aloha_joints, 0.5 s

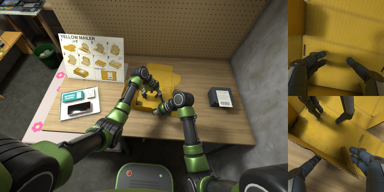R joints -12 -3 110 36 -97 71, 482 -75 54, 40 6 -91, 48 -86 15, 67, tips 0 -44 146, 12 41 147, -12 40 147. L joints -17 24 71 37 -81 108, 589 -5 20, 0 1 -100, 4 -100 -1, 50, tips 0 35 145, 12 -32 147, -12 -33 147. Torso joints 639. Base. Camera 96 6 829, 52 4 -86, 7 -100 0
[-0.300, 0.415, 1.235, 0.654, -1.419, 1.883, 0.40, 0.000, 0.035, 0.145, 0.012, -0.032, 0.147, -0.012, -0.033, 0.147, -0.202, -0.056, 1.925, 0.636, -1.694, 1.232, 0.53, 0.000, -0.044, 0.146, 0.012, 0.041, 0.147, -0.012, 0.040, 0.147, 0.639, 0.000, 0.000, 0.000]

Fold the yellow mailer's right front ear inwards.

[-0.298, 0.413, 1.199, 0.663, -1.391, 1.860, 0.40, 0.000, 0.037, 0.146, 0.012, -0.032, 0.148, -0.012, -0.030, 0.148, -0.053, -0.129, 2.076, 0.740, -1.755, 0.985, 0.51, 0.000, -0.041, 0.146, 0.012, 0.041, 0.147, -0.012, 0.041, 0.147, 0.638, 0.000, 0.000, 0.000]
